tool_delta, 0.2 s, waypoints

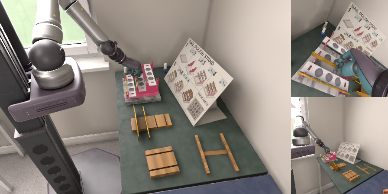R -77 668 935, 5 100 4, 99 -6 12, 1, tips 15 39 125, 24 54 126, 6 55 125, -10 41 61, -21 40 55. Base. Camera 1544, -2 67 75, 100 3 0

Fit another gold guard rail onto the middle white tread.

R500501502500500500499t500505499i499497499m500499499r500500500l501500500 B500500500
